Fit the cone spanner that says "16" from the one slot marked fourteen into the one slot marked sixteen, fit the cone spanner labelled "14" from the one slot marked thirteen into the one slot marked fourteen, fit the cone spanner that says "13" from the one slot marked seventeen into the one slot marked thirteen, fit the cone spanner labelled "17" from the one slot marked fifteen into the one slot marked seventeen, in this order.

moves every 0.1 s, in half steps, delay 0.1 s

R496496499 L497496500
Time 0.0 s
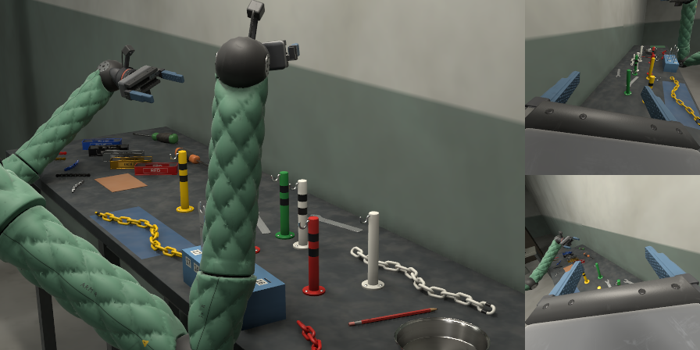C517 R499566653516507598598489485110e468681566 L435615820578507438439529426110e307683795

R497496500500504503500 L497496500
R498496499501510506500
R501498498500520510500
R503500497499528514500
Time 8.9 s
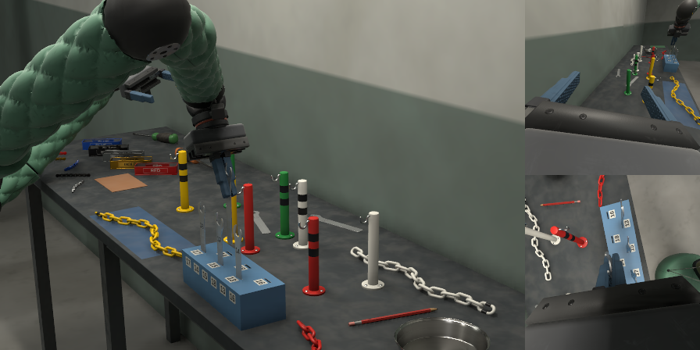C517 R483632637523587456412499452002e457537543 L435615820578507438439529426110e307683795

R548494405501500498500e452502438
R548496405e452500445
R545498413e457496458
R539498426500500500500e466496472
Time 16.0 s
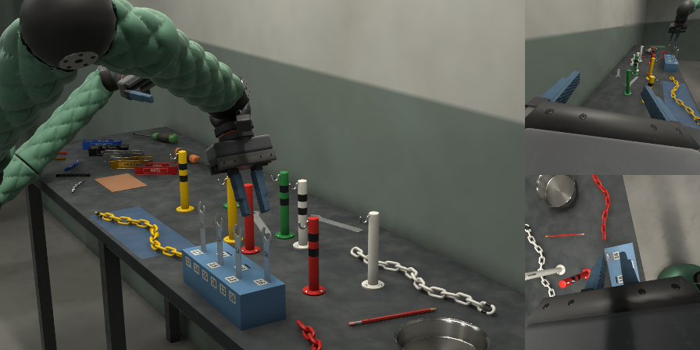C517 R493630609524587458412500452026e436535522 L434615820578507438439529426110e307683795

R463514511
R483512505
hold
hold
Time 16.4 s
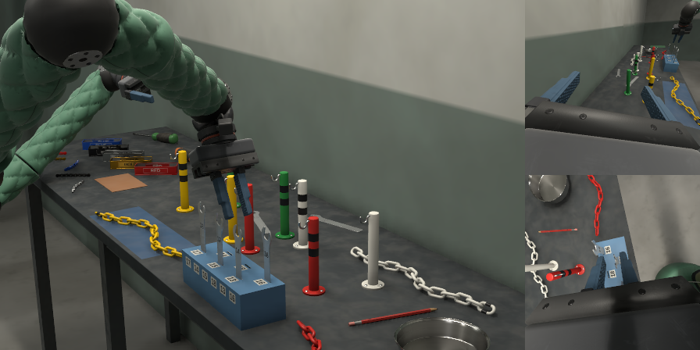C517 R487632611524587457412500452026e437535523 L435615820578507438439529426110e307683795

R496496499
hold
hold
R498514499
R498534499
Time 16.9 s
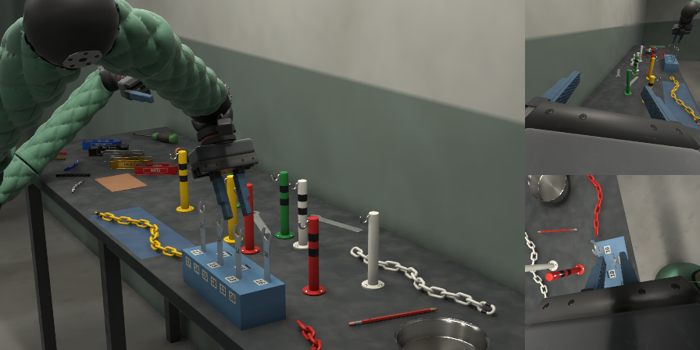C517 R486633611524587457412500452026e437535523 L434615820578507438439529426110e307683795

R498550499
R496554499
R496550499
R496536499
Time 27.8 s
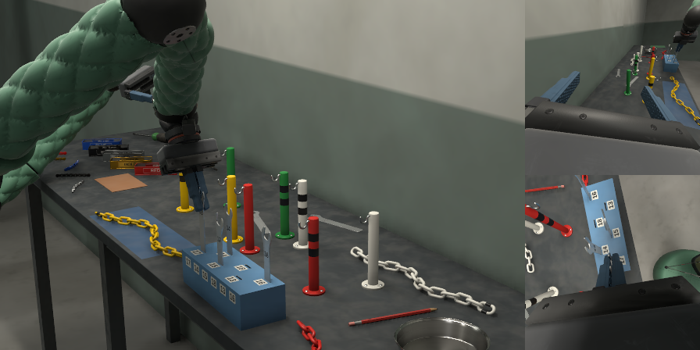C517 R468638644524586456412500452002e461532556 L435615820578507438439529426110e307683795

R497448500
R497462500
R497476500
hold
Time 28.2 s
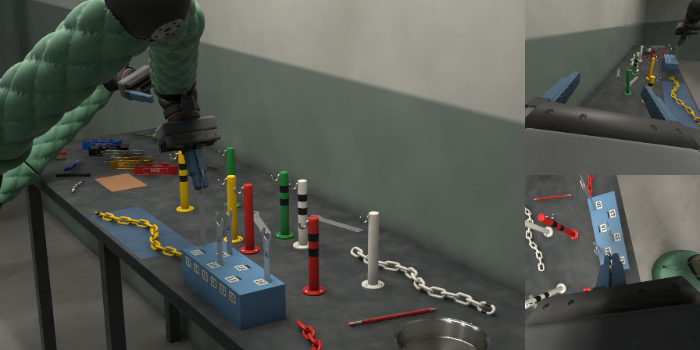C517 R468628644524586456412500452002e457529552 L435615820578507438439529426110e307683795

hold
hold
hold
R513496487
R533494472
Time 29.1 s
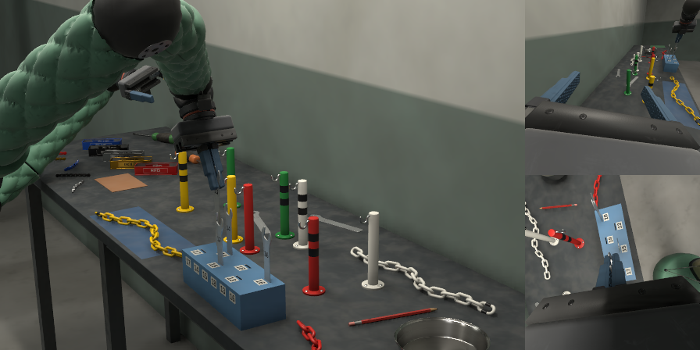C517 R479627633524587456412500452002e451535537 L435615820578507438439529426110e307683795

R533494406e437482447
R522498412
R511504432
R502506456
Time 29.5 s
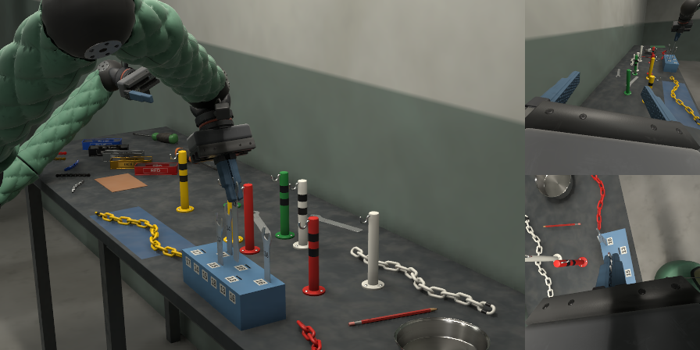C517 R486627617524586456412500452002e440533528 L434615820578507438439529426110e307683795

R496512479
R496514492
R497510497
hold
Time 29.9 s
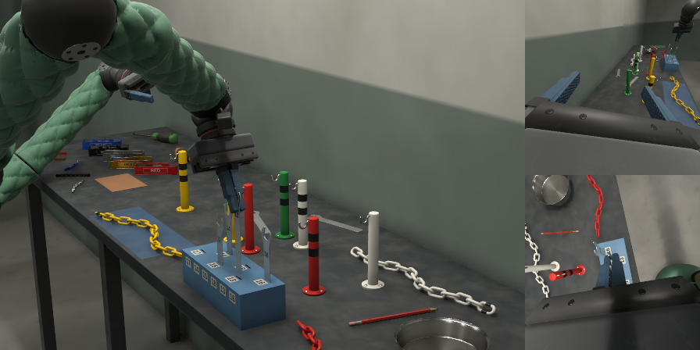C517 R486631611524586455412500452002e436533524 L435615820578507438439529426110e307683795

hold
hold
hold
R497500500
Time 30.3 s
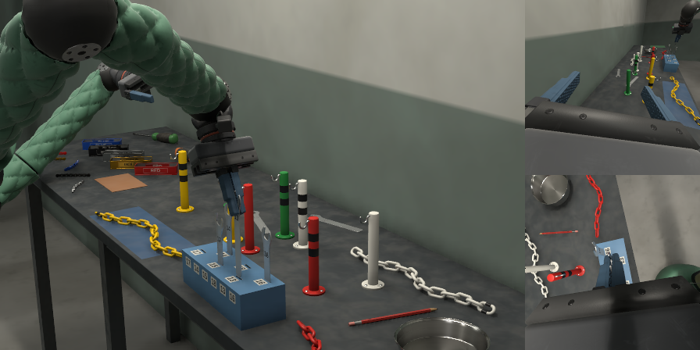C517 R486631611524586455412500452002e436533524 L435615820578507438439529426110e307683795

R497504500
R497506500
R497506500
R497504500
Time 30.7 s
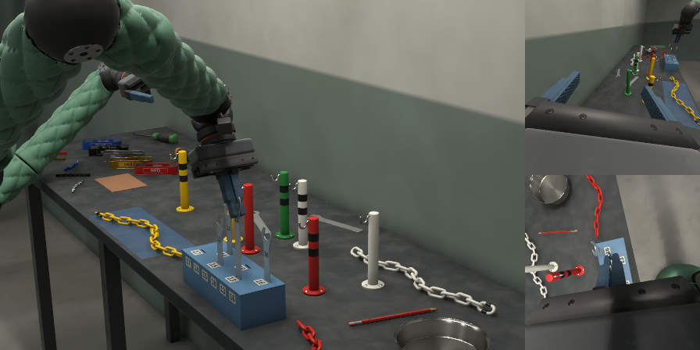C517 R486632611524586455412500452002e438534525 L435615820578507438439529426110e307683795

hold
hold
hold
R496512499
R496530499
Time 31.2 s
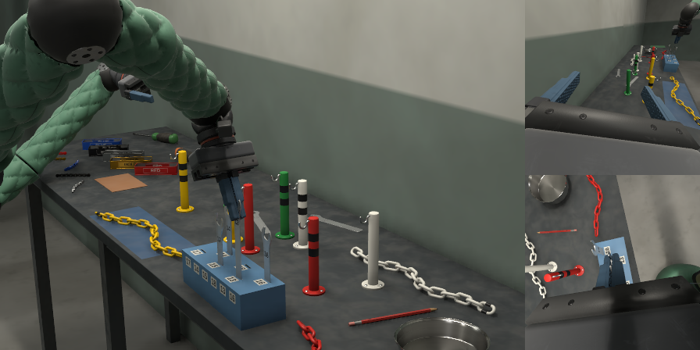C517 R486633611524586455412500452002e438534525 L435615820578507438439529426110e307683795

R498544499
R498546499
R497542500
R496532499
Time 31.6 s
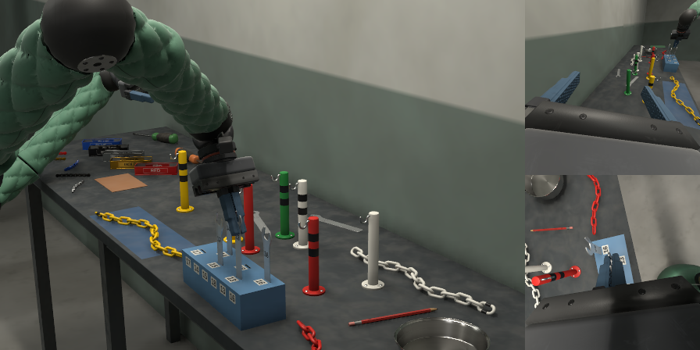C517 R486643611524586455412500452002e444538526 L435615820578507438439529426110e307683795

R496522499
R497512500
hold
R498504499
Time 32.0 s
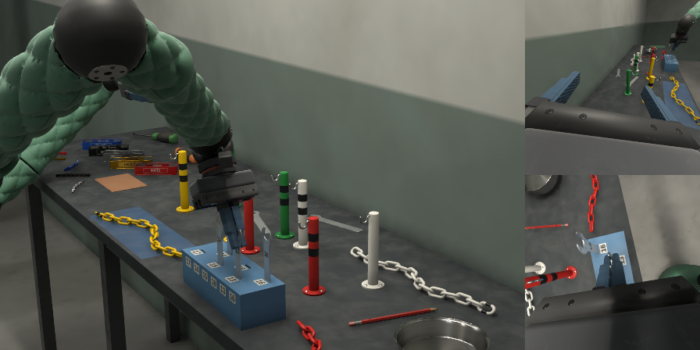C517 R486647611525586455412500452002e445540527 L434615820578507438439529426110e307683795

hold
hold
R498498499500500500500
hold
hold
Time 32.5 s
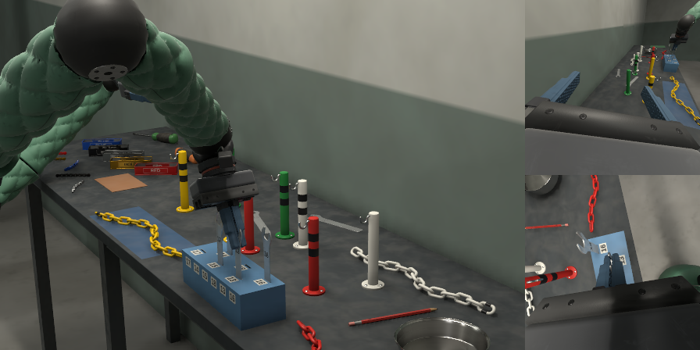C517 R486647611524586455412500452002e446540527 L435615820578507438439529426110e307683794

hold
R496496499
hold
hold
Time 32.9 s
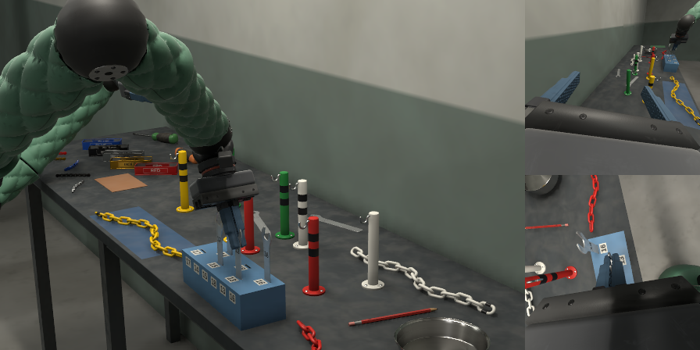C517 R486647611524586455412500452002e445540527 L435615820578507438439529426110e307683795

hold
R498496499500500500524
hold
hold
hold
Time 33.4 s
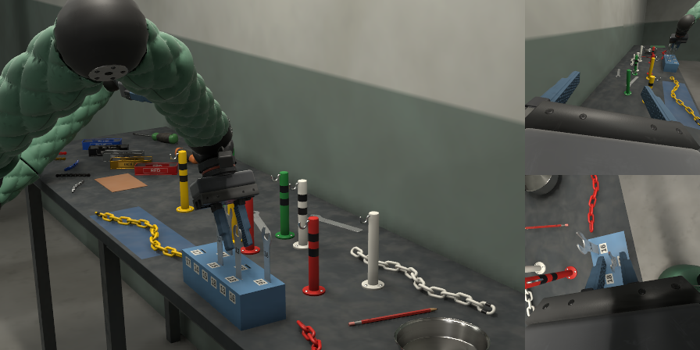C517 R486647611524586455412500452026e445540527 L435615820578507438439529426110e307683795

hold
hold
R497484500502500501500
R497466500
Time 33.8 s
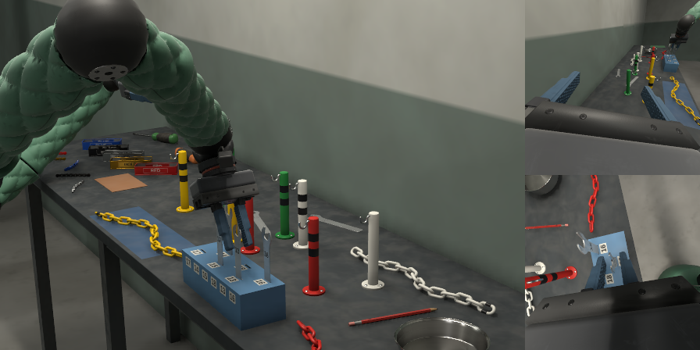C517 R486647611524586455412500452026e445540527 L435615820578507438439529426110e307683795

R497440497501500498500
R493422502
R481424526
R469444555
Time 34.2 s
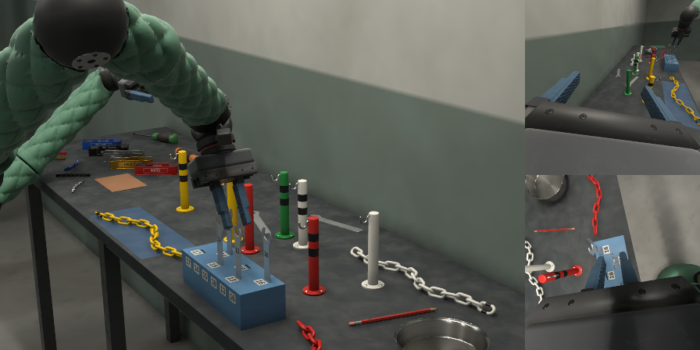C517 R486634611525586456412501452026e439535525 L434615820578507438439529426110e307683795

R461474571
R462496569502500501500e560508556
R470510550
R479514529
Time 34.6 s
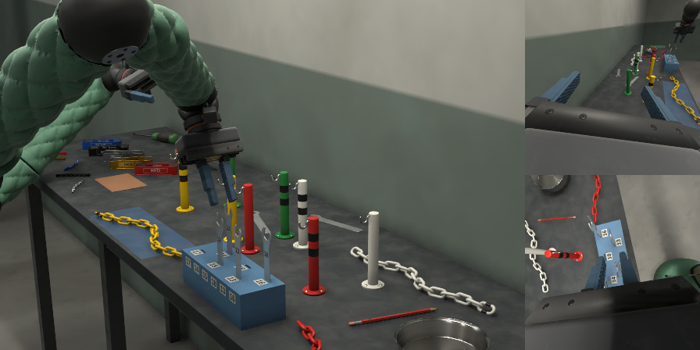C517 R479630625524586456412500452026e446535532 L435616820578507438439529426110e307683795

R487510513
hold
hold
hold
R497514500
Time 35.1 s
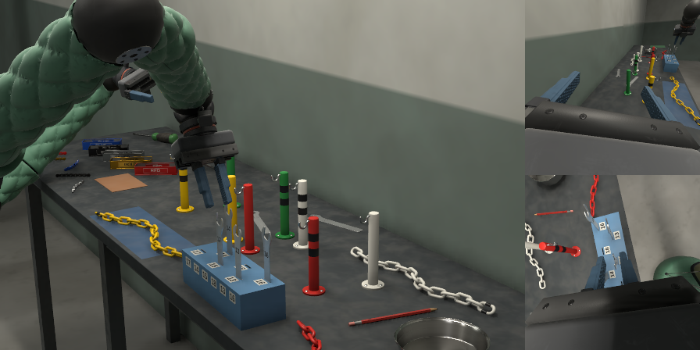C517 R477632628524587456412500452026e450536535 L435615820578507438439529426110e307683795

R496530499
R497548497
R498554499
R498558499
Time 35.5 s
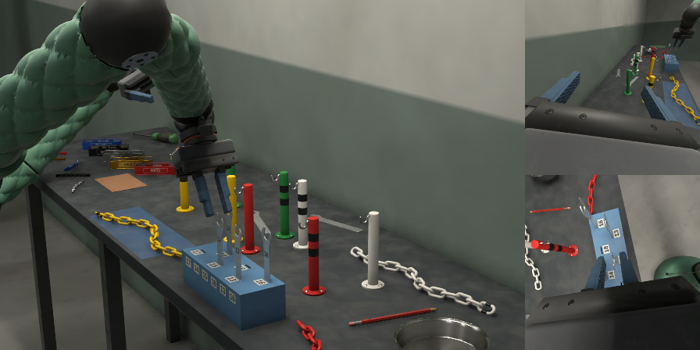C517 R477640628524587456412500452026e454539537 L435615820578507438439529426110e307683795

R496552499
R496542499
R498530499
R498516499500500500500
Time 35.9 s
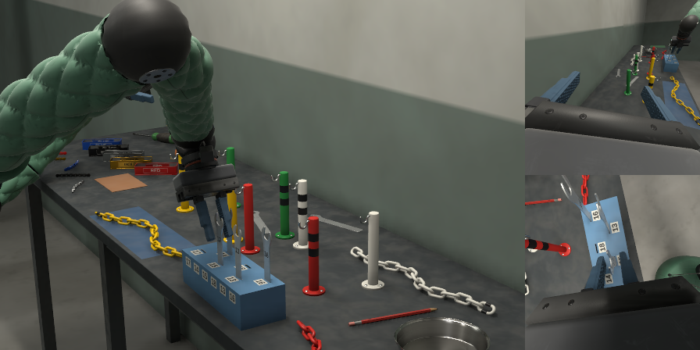C517 R477650628524587456412500452026e459544540 L435615820578507438439529426110e307683795

hold
hold
R497496500500500500474
hold
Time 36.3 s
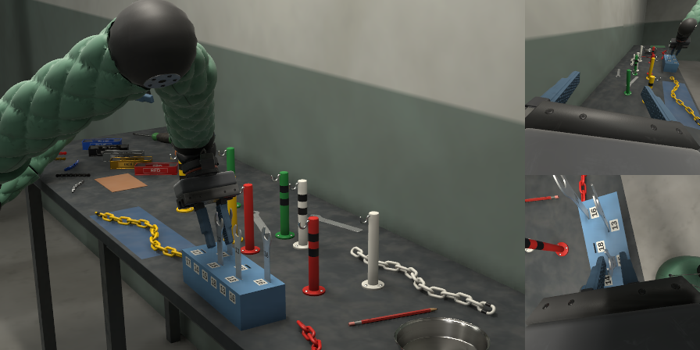C517 R477652628524587456412500452026e460545540 L434615820578507438439529426110e307683795

hold
hold
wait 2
R497480497
R497464497
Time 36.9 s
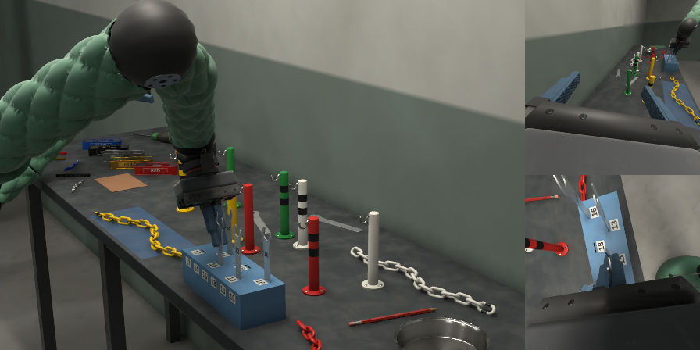C517 R477652628524587456412500452002e459544540 L435615820578507438439529426110e307683795

R496448499
R497440500
R498434499
R498438499
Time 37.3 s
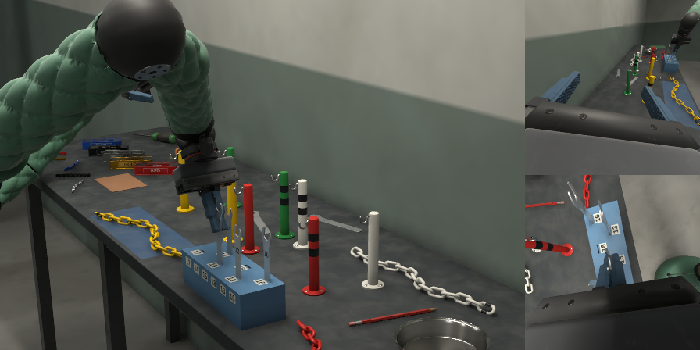C517 R477642628524587456412500452002e454539537 L434615820578507438439529426110e307683795

R498446499
R498460499
R498476499
hold
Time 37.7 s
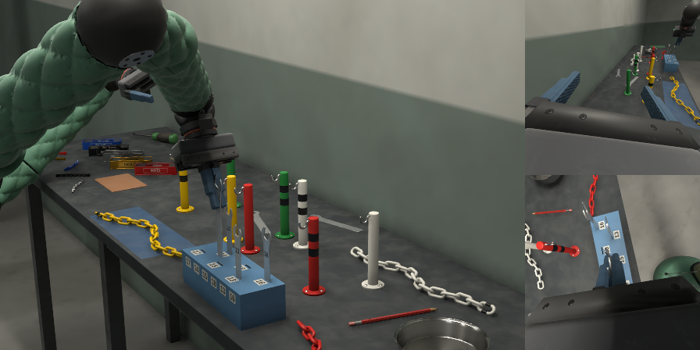C517 R477633628524587456412500452002e450537535 L434615820578507438439529426110e307683795

R496496499
hold
hold
hold
R486498520
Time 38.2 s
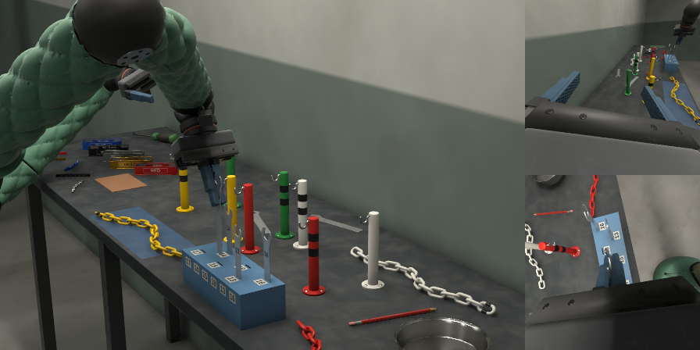C517 R477632628524587456412500452002e450536535 L435615820578507438439529426110e307683795

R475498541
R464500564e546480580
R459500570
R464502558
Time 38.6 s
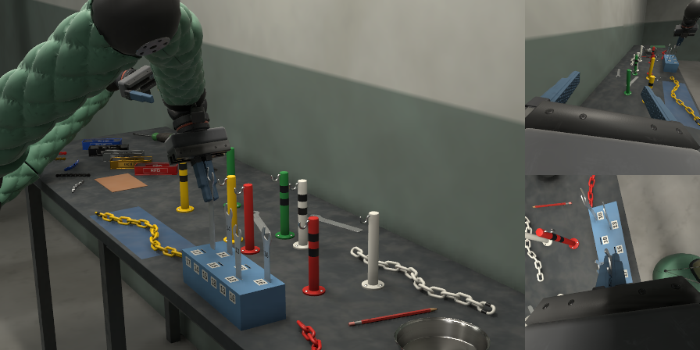C517 R472632637524586456412500452002e455534543 L435615820578507438439529426110e307683795

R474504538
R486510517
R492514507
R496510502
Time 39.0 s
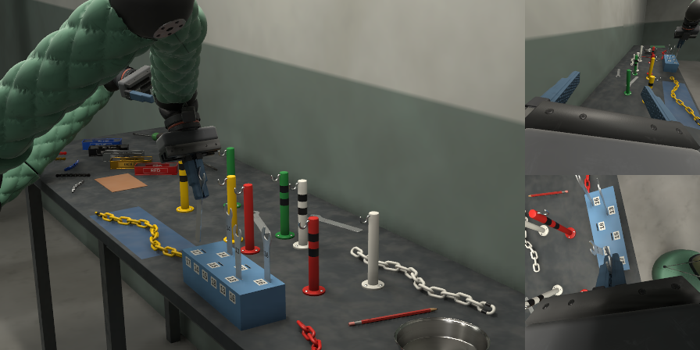C517 R468634644524586456412500452002e459530554 L435615820578507438439529426110e307683795

hold
hold
hold
R498496499495500496500
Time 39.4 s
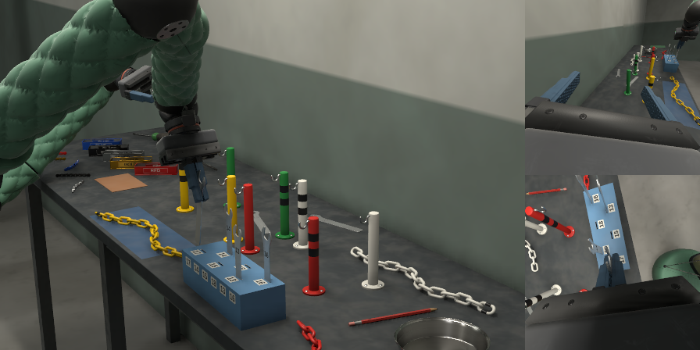C517 R468636644524587456412500452002e460530555 L434615820578507438439529426110e307683795

R500494497491500492500
R499490494483500489500
R499488494479500488500
R499490494480500489500
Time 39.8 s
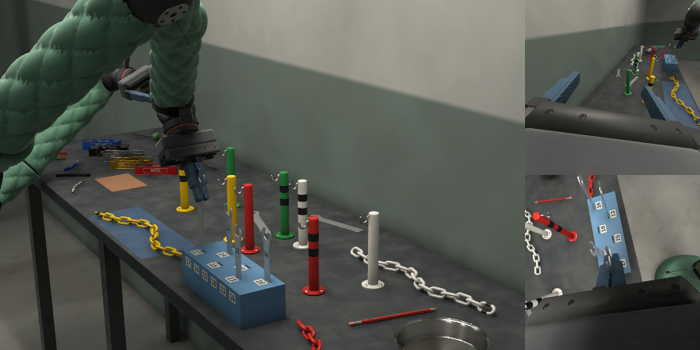C517 R468635644529580447412501452002e459524565 L435615820578507438439529426110e307683795

R500492497483500492500
R498496496491500495500
hold
R498498496498500499500
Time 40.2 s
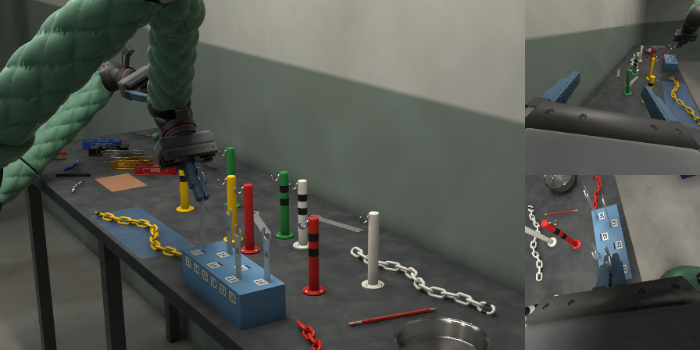C517 R469634643532574441412500452002e459520572 L435615820578507438439529426110e307683795

R498500499
hold
hold
hold
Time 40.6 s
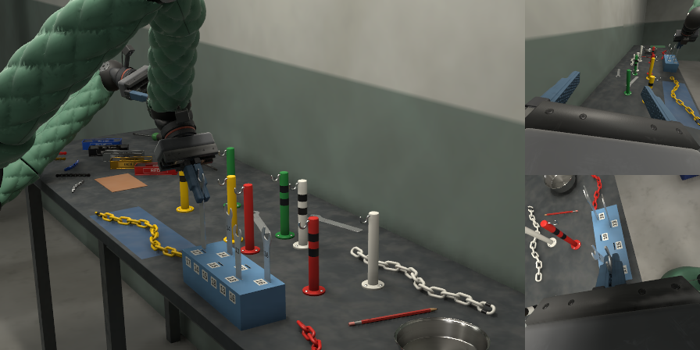C517 R469635643532574441412500452002e459520573 L435615820578507438439529426110e307683795

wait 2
R497500500
R497504500
R497506500
R496508499
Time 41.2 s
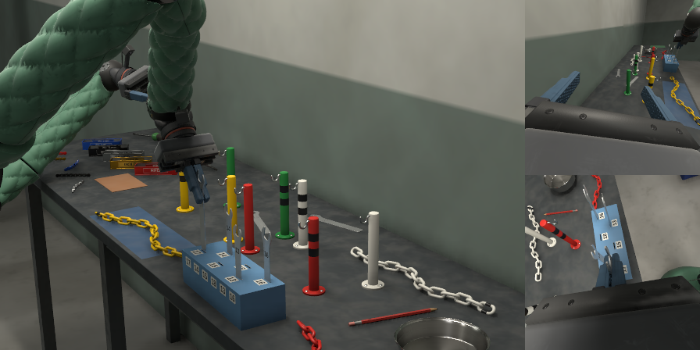C517 R469636643532574441412500452002e460520573 L435615820578507438439529426110e307683795

R496506499
hold
hold
hold
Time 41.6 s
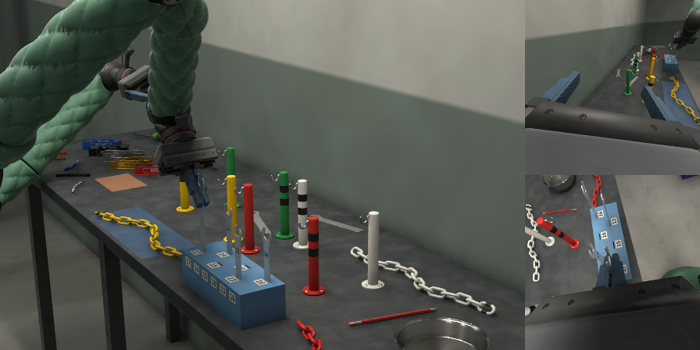C517 R469637643532574441412500452002e460521574 L435615820578507438439529426110e307683795

R497512500
R497530500
R498542499
R498546499
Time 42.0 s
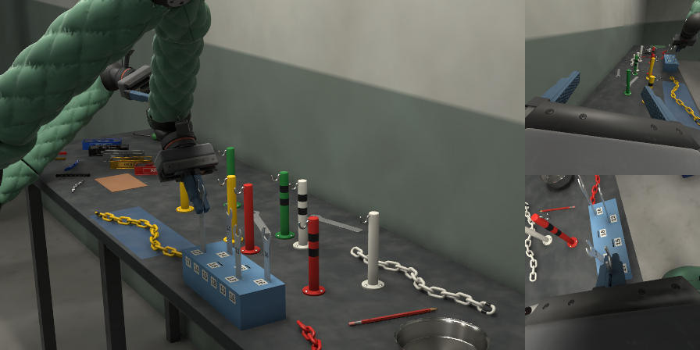C517 R469643643532574441412500452002e463523577 L435615820578507438439529426110e307683795

R498540499
R497532500
R496520499
R496512499
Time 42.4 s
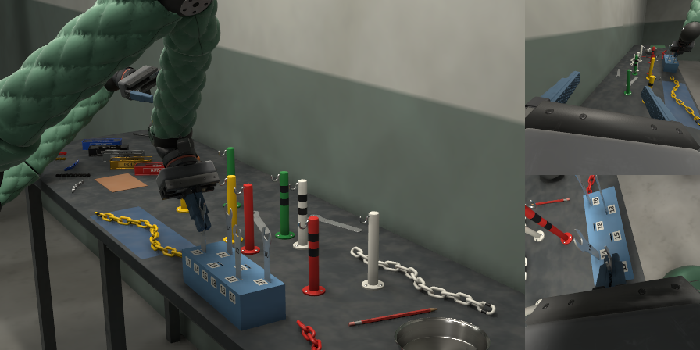C517 R469651643532574441412500452002e467526582 L435615820578507438439529426110e307683795

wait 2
R498498499
hold
R498500499500500500524
hold
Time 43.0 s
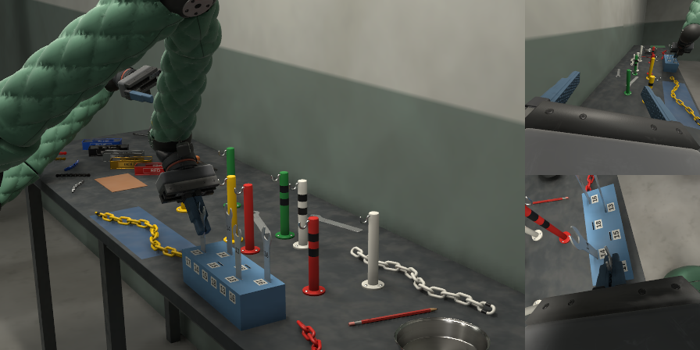C517 R469651643532574441412500452002e467526582 L435615820578507438439529426110e307683795

hold
hold
R497490500
R497472500
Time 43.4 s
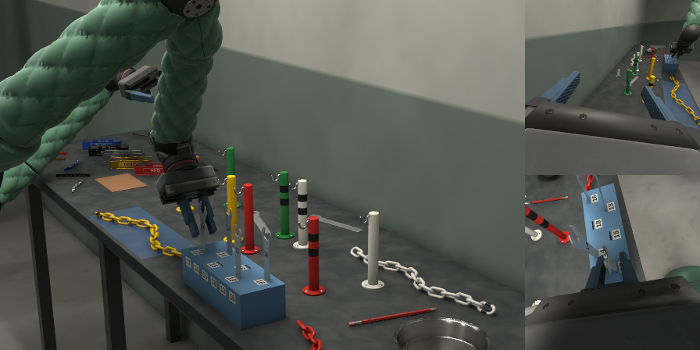C517 R469652643532574441412500452026e467526582 L435615820578507438439529426110e307683795

R497448500
R496420499
R495398503
R488390518
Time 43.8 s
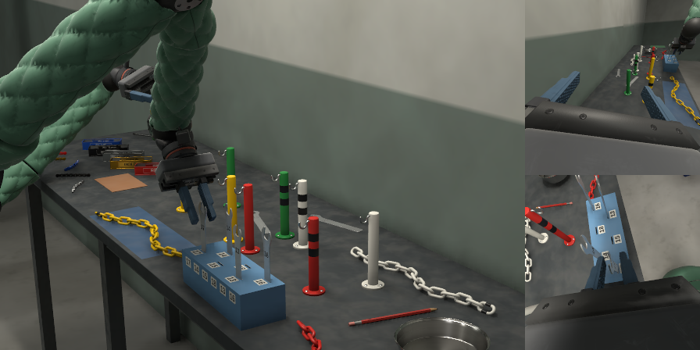C517 R469640643532574441412500452026e460520575 L435615820578507438439529426110e307683795

R477394538
R469408555e473456543
R464422564e479460558
R469442555
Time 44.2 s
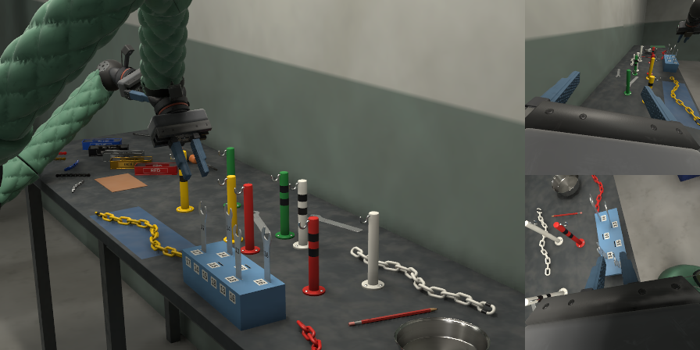C517 R465622650533574441412501452026e453513576 L434615820578507438439529426110e307683795

R475462537
R486478517
hold
hold
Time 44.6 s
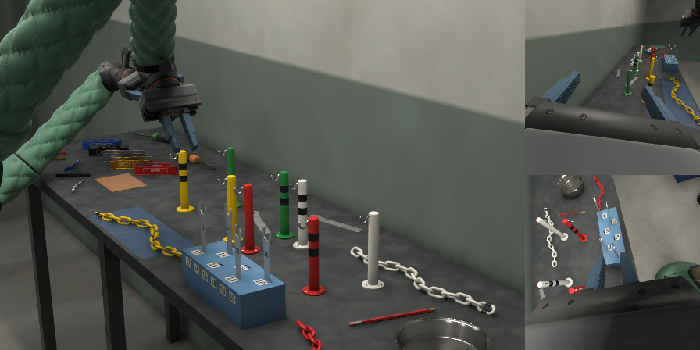C517 R460613659533574441412500452026e449507582 L435615820578507438439529426110e307683795

hold
hold
hold
hold
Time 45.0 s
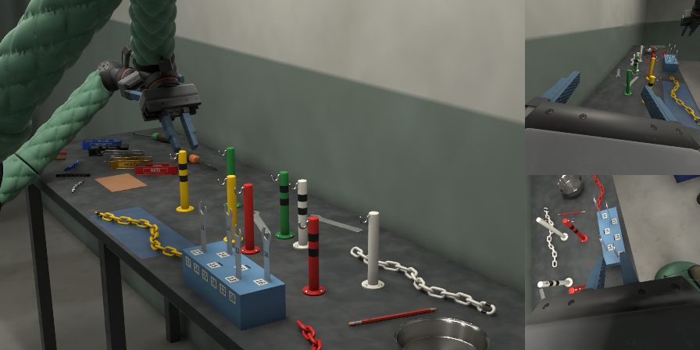C517 R460614659532574441412500452026e449508582 L435615820578507438439529426110e307683795

hold
hold
hold
hold
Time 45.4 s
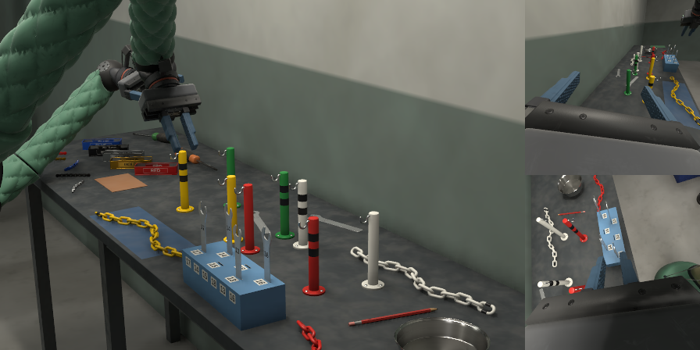C517 R460614659532574441412500452026e449508582 L435615820578507438439529426110e307683795

hold
hold
hold
hold
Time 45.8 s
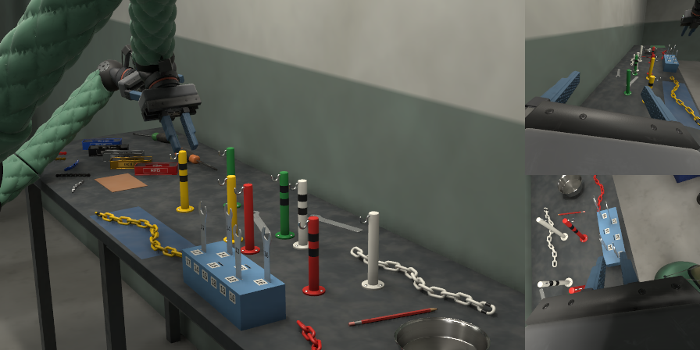C517 R460614659532574441412500452026e449508582 L435615820578507438439529426110e307683795

done
